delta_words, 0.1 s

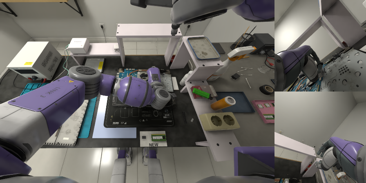R 123 163 316, 16 91 38, 34 -42 84, 24, tips 15 28 124, 24 67 125, 6 66 125, -10 40 66. L 88 458 346, -11 81 58, 2 58 -81, 0, tips 18 -40 106, 19 -57 107, 6 -45 62, -10 -44 55. Base. Head 0 63. Camera 499, 0 89 45, 100 0 0

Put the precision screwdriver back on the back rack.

R close 1t500500500i500500500m500500500r500500500 L up 2 tipaway 0 open 1t504476484i508526475r500500500 E500499
